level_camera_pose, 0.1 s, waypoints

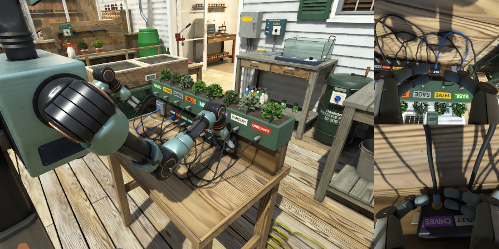R 161 577 844, 26 94 22, -63 -1 78, 25, tips 0 -22 130, 12 20 131, -12 21 130. L -270 425 1007, 38 83 42, -73 -1 68, 24, tips 0 21 129, 12 -20 130, -12 -20 130. Base. Camera 629, -1 47 89, 100 3 0
R540644461526594522437499578025t500500500i500500500m500500500 L433606502538583542427499568024t500500500i500500500m500500500 B500500500

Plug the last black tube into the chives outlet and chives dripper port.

R539642461526594522437500577025 L433606502538583541426500568025
